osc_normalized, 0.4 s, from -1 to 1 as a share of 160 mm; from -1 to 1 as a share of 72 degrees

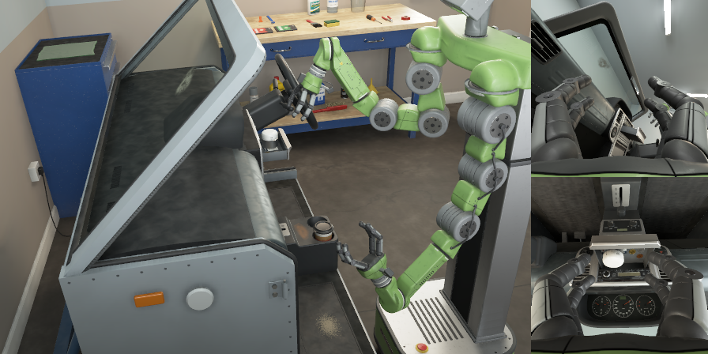R 492 -364 685, 50 0 -87, 0 100 0, 79, tips 19 -48 146, 18 48 147, -18 47 147, -18 -48 147. L 440 183 490, 46 -25 85, -85 -41 34, 80, tips 18 48 146, 18 -48 147, -18 -48 146, -18 48 146. Camera 869 1418 1429, -12 -86 -49, -98 17 -5

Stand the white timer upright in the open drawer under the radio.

done
